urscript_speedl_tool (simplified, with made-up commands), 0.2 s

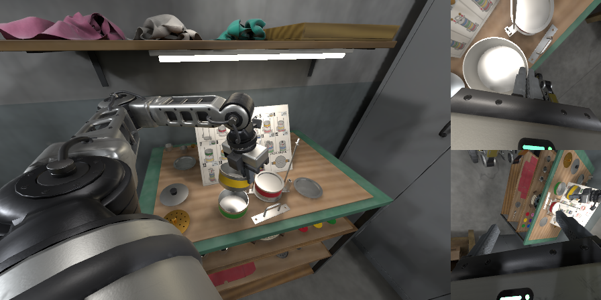R 309 87 -162, -26 85 46, -66 -50 55, 110. L 67 318 305, 20 98 5, 68 -10 -72, 4. Base. Head 49 35. Camera 1355, 0 58 81, 100 0 0

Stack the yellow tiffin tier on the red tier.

right: speedl(in_tool([0.000, 0.000, 0.000, 0.00, 0.00, 0.00]), a=5)
right: rq_move(0)
left: speedl(in_tool([0.093, 0.204, 0.087, 0.09, 0.43, 0.35]), a=5)
left: rq_move(255)
set_base([0.000, 0.000, 0.00])
set_head([0.00, 0.00])
